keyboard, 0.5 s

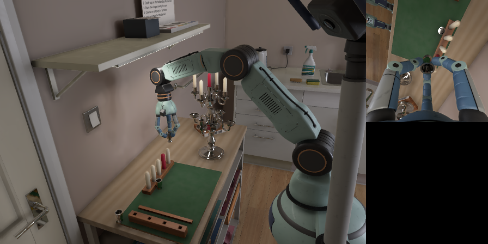R -84 539 1010, 7 98 -19, -83 16 53, 22, tips 0 -18 146, 17 10 146, -17 10 146. Base. Camera 775, -2 43 90, 100 4 0

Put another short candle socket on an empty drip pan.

> d55 r27 w102 i2 x15
